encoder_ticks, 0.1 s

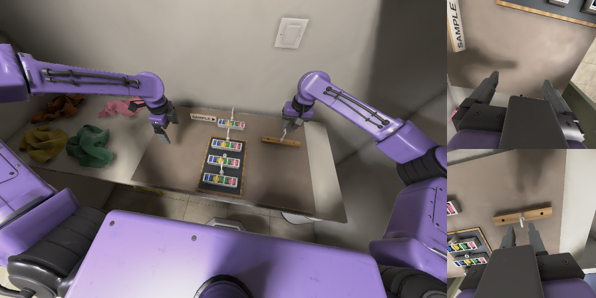R joints 87 42 93 88 -56 -110 83, 559 -200 128, 0 0 -100, -2 -100 0, 30. L joints 148 41 19 114 -39 -67 -37, 460 282 140, 0 0 -100, -100 2 0, 94. Torso joints 778. Base. Head 9 59. Camera 117 10 628, 51 8 -86, 15 -99 0
3040,2529,3101,3049,1409,792,2988,30,3734,2520,2262,3344,1603,1290,1627,94,778,0,0,2048,2147,2719

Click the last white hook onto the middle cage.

3024,2530,3098,3051,1387,813,2978,30,3734,2519,2263,3344,1604,1290,1627,94,778,0,0,2048,2147,2719
